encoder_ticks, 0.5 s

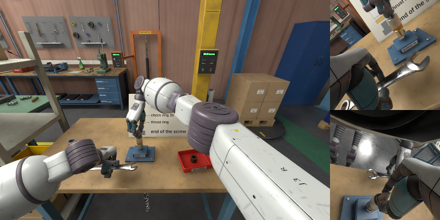R joints 112 -13 -85 31 118 -106 -112, 746 237 163, 0 1 -100, -94 33 0, 5, tips 22 40 152, 25 76 154, 9 55 87. L joints 45 63 -30 132 31 -85 60, 592 328 51, 1 6 -100, -98 -20 -2, 6, tips 25 -39 133, 26 -77 135, 9 -55 79. Torso joints 464. Base. Camera 215 14 592, 88 13 -47, 14 -99 0
3320,1896,1077,2401,3393,846,778,5,22,40,152,25,76,154,9,55,87,2555,2767,1710,3551,2402,1081,2731,6,25,-39,133,26,-77,135,9,-55,79,464,0,0,2048

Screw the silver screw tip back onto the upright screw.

3313,2110,1065,2772,3370,1254,1386,0,24,59,146,27,57,148,9,55,79,2555,2769,1712,3552,2404,1082,2731,0,26,-49,128,28,-67,130,9,-55,79,464,0,0,2048
